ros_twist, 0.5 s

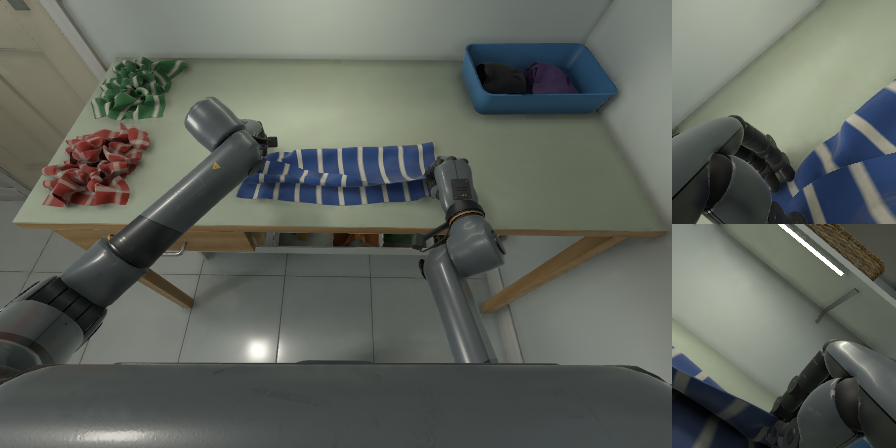R 540 -207 849, 71 3 -70, 70 3 71, 0, tips 17 35 123, 23 46 124, 6 47 124, -13 48 121. L 610 185 819, -1 0 -100, -100 -1 1, 29, tips 17 -24 123, 26 -70 125, 6 -70 124, -15 -70 121. Base. Head 0 60. Camera 117 0 1370, 50 0 -87, 0 -100 0

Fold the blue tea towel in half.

right_twist: {linear: {x: 0.000, y: 0.000, z: 0.000}, angular: {x: 0.00, y: 0.00, z: 0.00}}
right_gripper: {position: 0.000}
right_thumb: {thumb_x: 0.000, thumb_y: 0.000, thumb_z: 0.000}
right_index: {index_x: 0.000, index_y: 0.000, index_z: 0.000}
right_middle: {middle_x: 0.000, middle_y: 0.000, middle_z: 0.000}
right_ring: {ring_x: 0.000, ring_y: 0.000, ring_z: 0.000}
left_twist: {linear: {x: -0.003, y: 0.000, z: -0.001}, angular: {x: 0.00, y: -0.05, z: 0.00}}
left_gripper: {position: 0.023}
left_thumb: {thumb_x: 0.000, thumb_y: -0.010, thumb_z: 0.000}
left_index: {index_x: 0.000, index_y: 0.008, index_z: 0.000}
left_middle: {middle_x: 0.000, middle_y: 0.008, middle_z: 0.000}
left_ring: {ring_x: 0.000, ring_y: 0.009, ring_z: 0.000}
cmd_vel: {linear: {x: 0.000, y: 0.000}, angular: {z: 0.000}}
head: {pan: 0.00, tilt: 0.00}
